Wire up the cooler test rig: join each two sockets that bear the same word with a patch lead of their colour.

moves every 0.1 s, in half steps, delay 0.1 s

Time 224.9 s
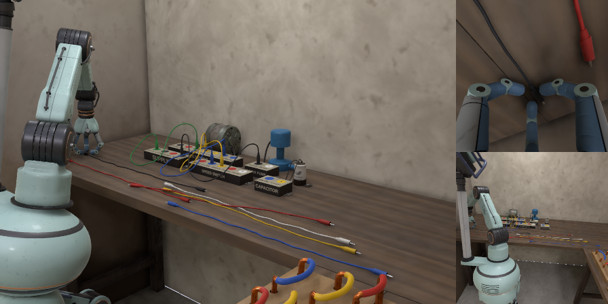C515 R360638749492599507403491522028t500478633i519511633m481511633e379528673

R498508500t500499501
hold
Rt500498502
hold
Rt500498503
hold
Rt500497503
Rt500502503i496498501m505498500
Rt500503502
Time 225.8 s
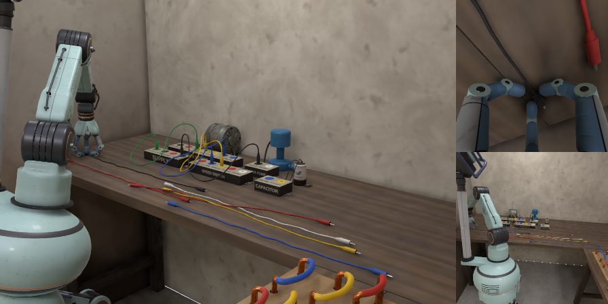C515 R360639749493599507403491522027t500479631i519511632m481511633e379528673

Rt500503501i496498500m505497500
Rt500503501i495497500m505497500
Rm505497500
Rt500502501i501500500m500500499
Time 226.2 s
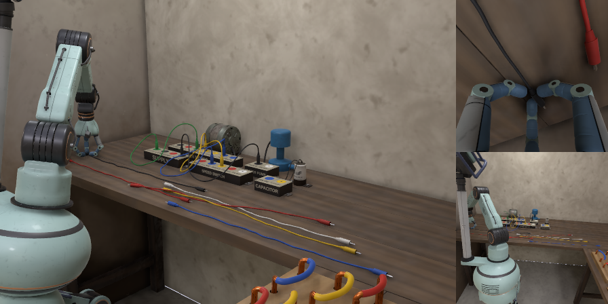C515 R360639749493599507403491522017t500483631i515508632m486508633e379528673

Rt500503501i501501500
Rt500503501
Rt500498501m501500499
Rt500500499i495497498m506497497
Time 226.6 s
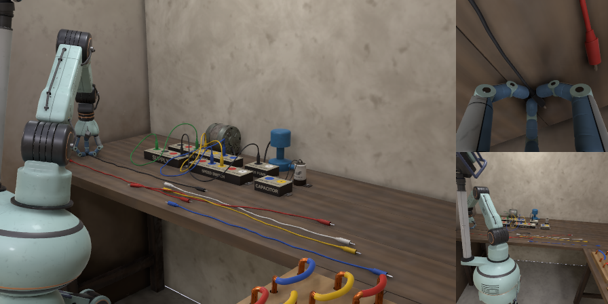C515 R360639749493599507403491522015t500487631i514508632m486508633e379528673

Rt500503497i490495494m511494493
Rt500507497i487493492m513493492
Rt500507497
hold
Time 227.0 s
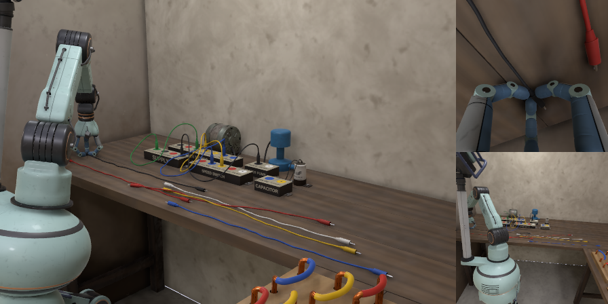C515 R360640749492599507403491522009t500488630i513507631m489504630e379529674

Rt500506497m510497494
Ri488493493m510498494
hold
Ri487493493m510498494
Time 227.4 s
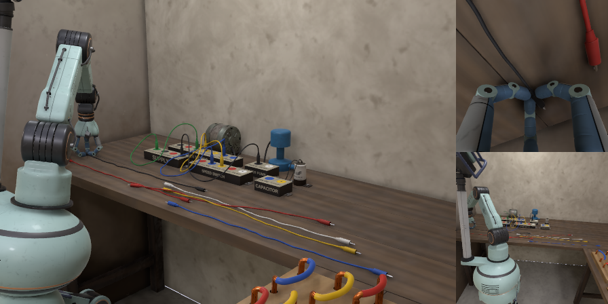C515 R360640749492599507403491522007t500489630i513507631m491501630e379529674

hold
R500498500
R500492502
R500486502t500506497i487492492m511499494
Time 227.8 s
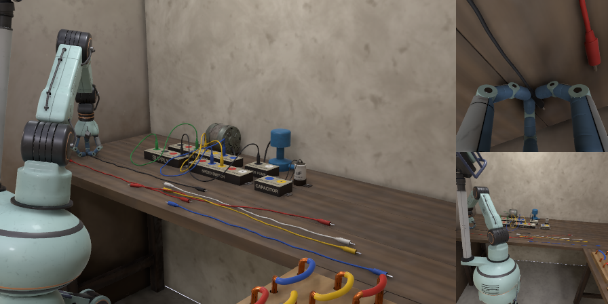C515 R360640749492599507403491522007t500490630i512508632m491500630e379528673

R500480500
R500478500t500506497i487491491
R500478500
R500480500
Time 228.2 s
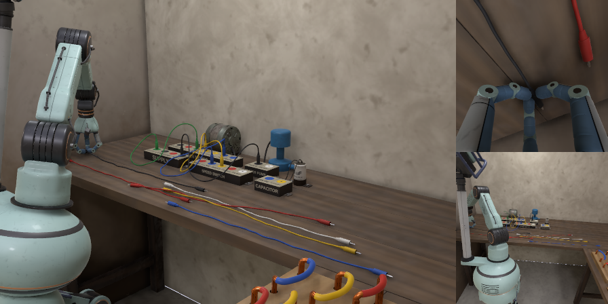C515 R360636749492599507403491522006t500490630i512509632m491500630e379527672

R500484500
hold
R500498500
hold
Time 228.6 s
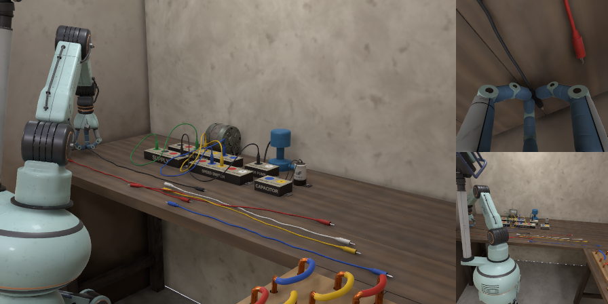C515 R360633749492599507403491522006t500491630i512509632m491500630e379526671

hold
R509482495
R520462489
R535446479496498497500
R546440472493498493500
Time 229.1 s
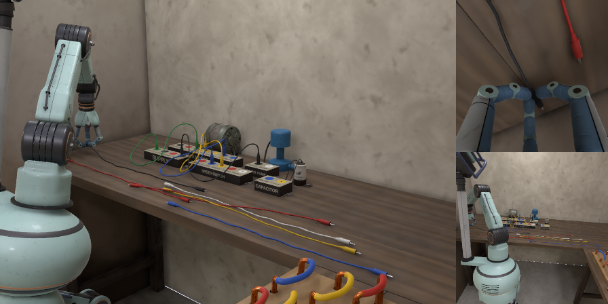C515 R362629748492599507403491522006t500491630i512509632m491500630e380523669

R561440466489496488500
R572448459488494484500
R577458456484494482500
R579464452483494479500
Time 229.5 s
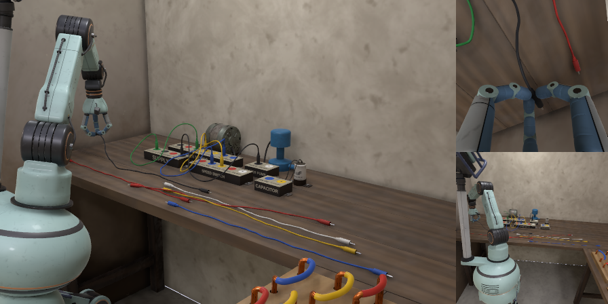C515 R375616740500600501402500519006t500491630i512509632m491500630e384517661

R583468453479496477500
R583470453479496477500
R583472453477496477500
R581472453477498475500
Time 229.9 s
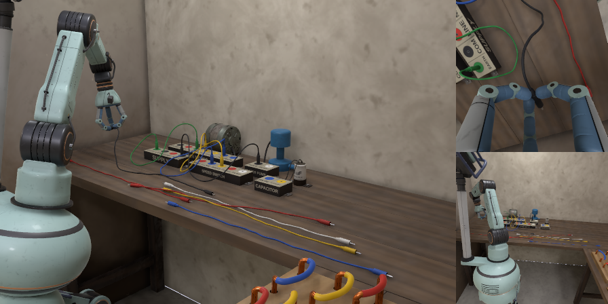C515 R393609730516598488403517514006t500491630i512509632m491500630e387514657

R581472453475498474500
R583472455475500474500
R584472459475502474500
R586474465475502474500
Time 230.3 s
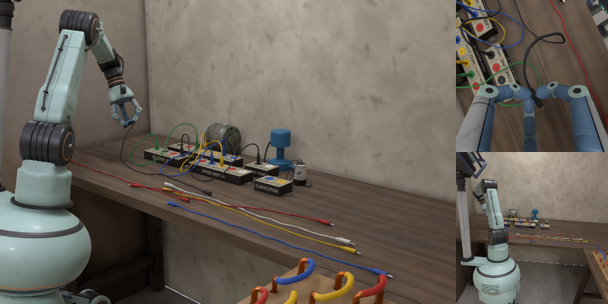C515 R412602719533590472407537508006t500491630i512509632m491500630e389514656

R591478484475502474500
R594484507477504477500
R586498538477504477500
R573518558479504479500
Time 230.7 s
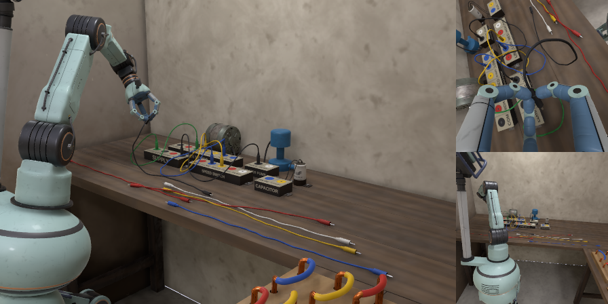C515 R432597715547577456415553503006t500491630i511509632m491500630e393519661

R551552555480506481500
R535578539484504482500
R517582523492502487500
R505576509497500494500
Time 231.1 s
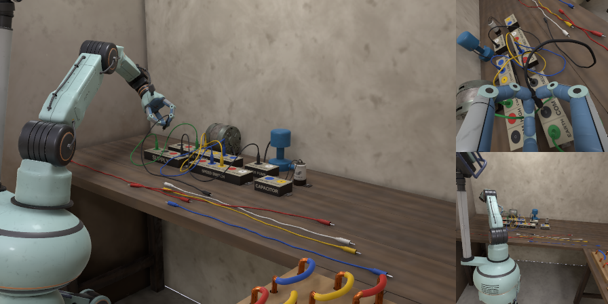C515 R444606725554563444423564498006t500491630i511509632m491500630e397540679

R502560502498500498500
R500544502
R500522502
R500508500
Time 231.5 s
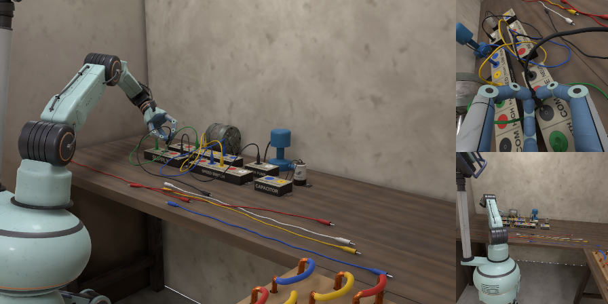C515 R445619727556560442425566497006t500491630i511509632m491500630e397548683

hold
hold
hold
R499508496502500498500
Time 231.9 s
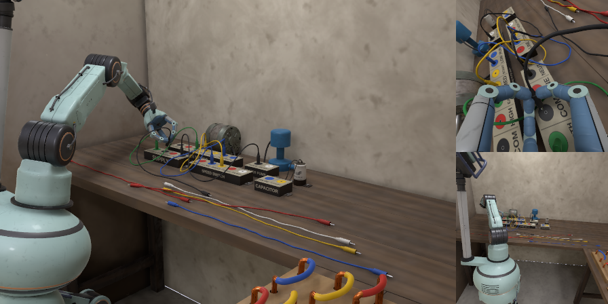C515 R445620727556560443425566497006t500491630i511509632m491500630e398548683

R497516494504502499500
R501514492502502498500
R505510493
R505508493
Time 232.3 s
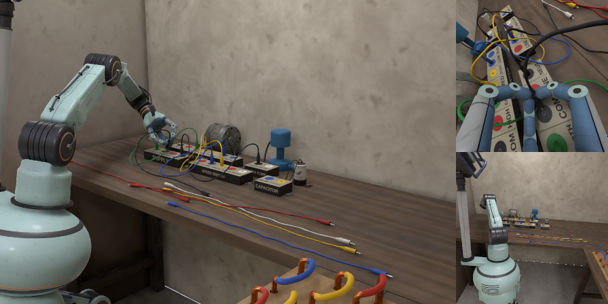C515 R445622725556560443426567498006t500491630i511509632m491500630e398548683

R505508493
R505504495
hold
hold
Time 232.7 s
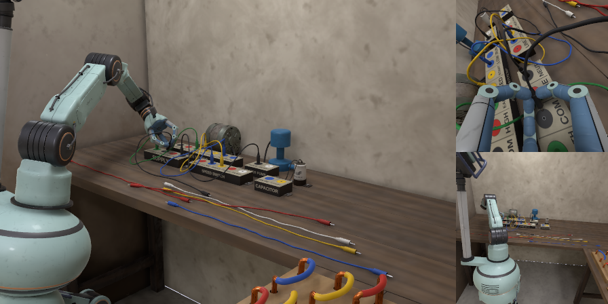C515 R446624724556560443426567499006t500490631i512509632m491499630e398547683

hold
hold
R500500502
R497500506
R497500508
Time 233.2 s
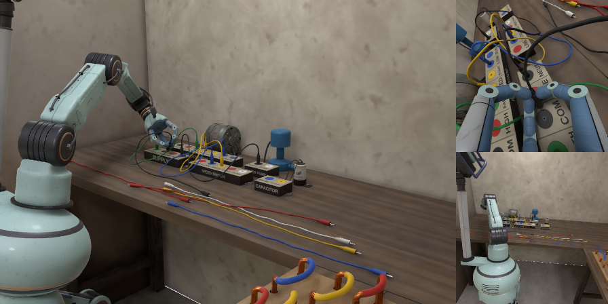C515 R446623724556560443426567499006t500491631i512509632m491499630e398547683

R497502508
R497502508
R495502505
R495502505
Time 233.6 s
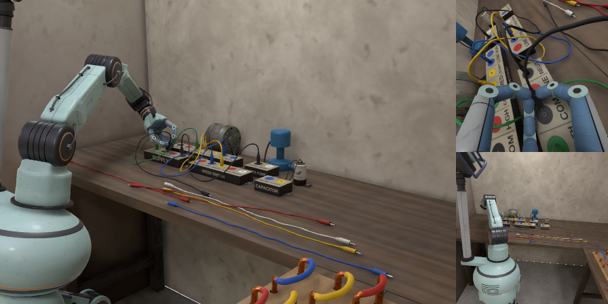C515 R445624726556560443426567498006t500491631i512509632m491499630e398549684

R495502505
R497504504
R498504502
R497502506500500502500
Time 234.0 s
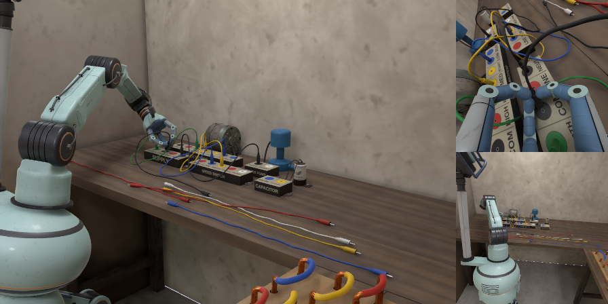C515 R444624727556560443426567499006t500491631i512508632m491499630e397550684

R495498507499502504500
R492498511499504506500
R490498513499504506500t500507496i486491490m512499493
R490498513499504504500
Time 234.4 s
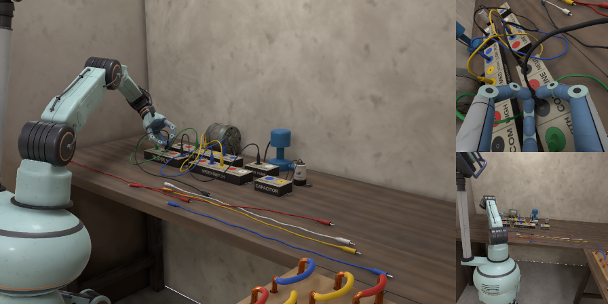C515 R443624728553562442424565499006t500490630i512508632m491499630e397552685

R488498514499504504500
R490500515501504504500
R492502511502504502500
R493502509
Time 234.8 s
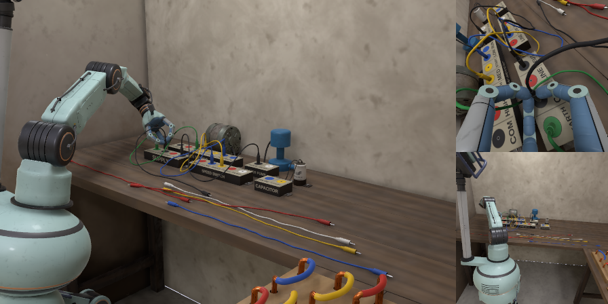C515 R441623731550563441422563502006t500490631i512509633m492498631e397555687

R495502507502502502500
R497502504
R500502502
hold
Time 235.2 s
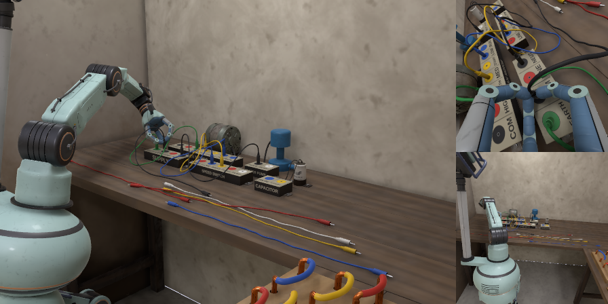C515 R440623732548564440422562504006t500490631i511509633m492498631e397557687

hold
hold
hold
R500504500
R500506498
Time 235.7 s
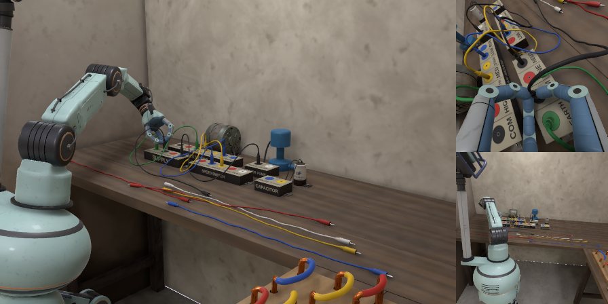C515 R440623732548564440422562504006t500490631i511509633m492498631e397557687

R502508498i486489490
R502508500
R500508500
R500508502t500508495
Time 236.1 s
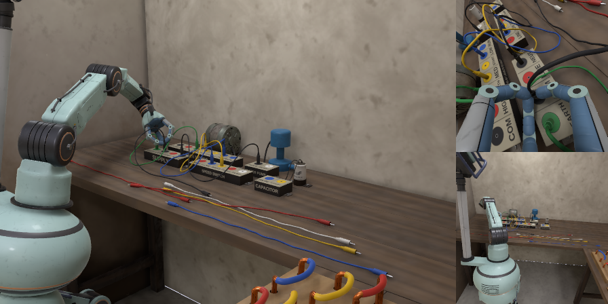C515 R440624731548564440421562504006t500490631i511509633m492498631e397557687

R500508502
hold
hold
hold
R500504500t500507495i487490490m510500493
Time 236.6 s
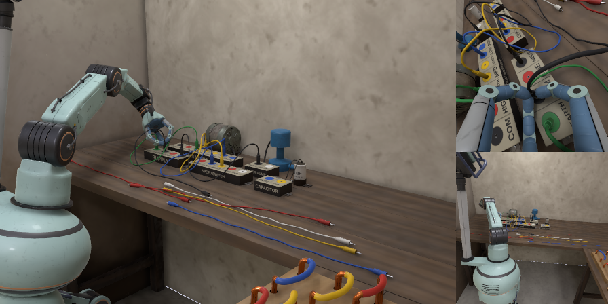C515 R440625732548564440421562504006t500490631i511509633m491498631e397557687

R500502500502500500500t500502498i492494494m505503497
R500498498513502508500t500496500i500498498m497507500
R500496498526504518500t500494501i503500500m494509502
R503492496535506525500t500494502i503500500m494510503
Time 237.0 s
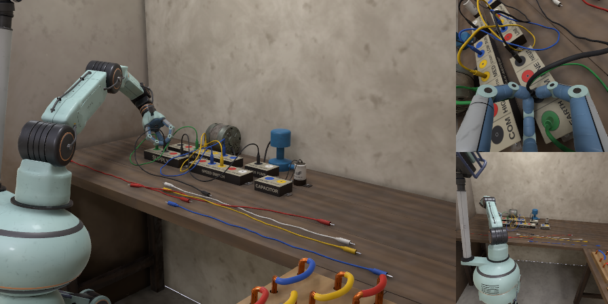C515 R440625732544570444419558508009t500488631i512508633m489501630e397554686

R503488494541506528500t500496501i503500500m496507502
R501488496542506530500i501500500m499503501
R501490496544506532500t500501500
R501492496544506530500t500501500
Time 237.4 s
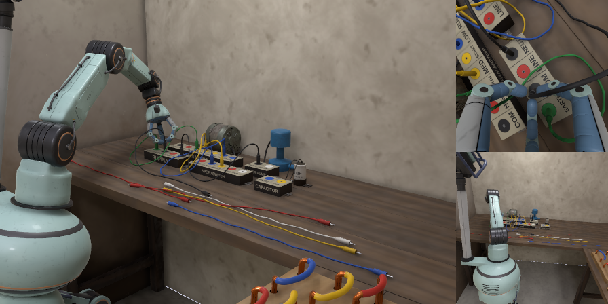C515 R440623731525591467410534526018t500483633i515508633m485509633e402537675

R501492496542506530500m500499500
R501494496537506527500
R502498498531504522500
R502500500518502513500
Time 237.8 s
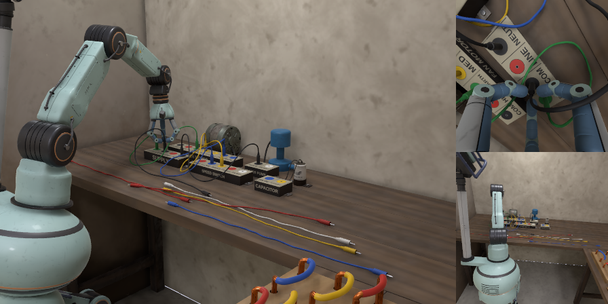C515 R439622732504600495407505536017t500484633i515508633m485508633e406524662

hold
hold
R500502502500500500500t500503500i497498500m504498500
R502502502t500505500i496498500m505498500
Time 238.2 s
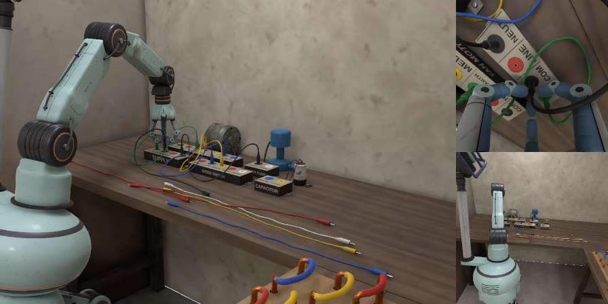C515 R439622732500600500407500537017t500484633i515508633m485508633e407522659

Ri495498500m505498500
R500500502t500502499i497498498m503498498
Rt500507495i490494492m510494492
Rt500502499i497498498m504498498
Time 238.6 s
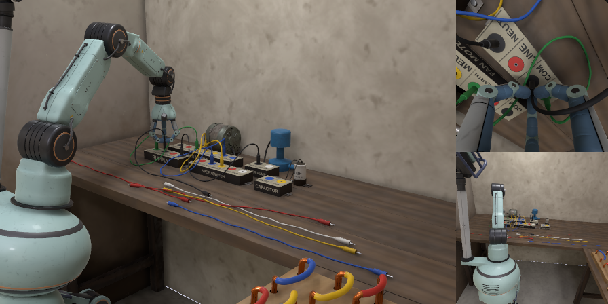C515 R439622732500600500407500537006t500489632i510506632m491505632e408522660

R500506500t500504497i494496496m506497496
R500510500t500506496i491495494m508496495
R500516500t500507496
R500520500i490494493m509495494
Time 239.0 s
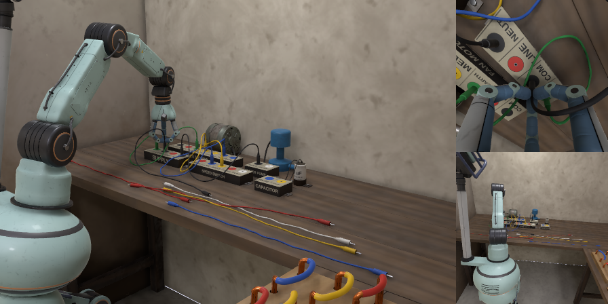C515 R439623732500600501407500537003t500490631i509505631m493504630e408523660

R500524500t500508495i489493492m510494493
R500522500
R500528500
R500532500t500509494i488493491m511494492
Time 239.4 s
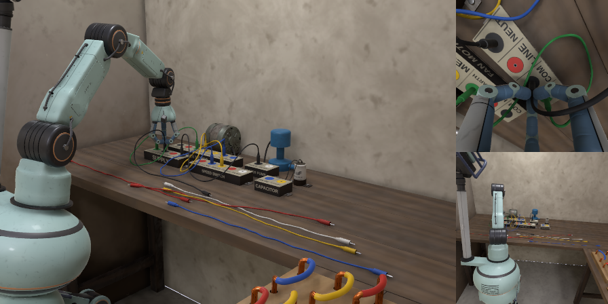C515 R439624732501600501407500537003t500489631i509505630m493504630e408523660

R500530500t500511494i485492490m513493491
Rt500513493i482490487m516491487
Rt500515491i480488484m518489484
hold
R500526500
R500516500
R500506500
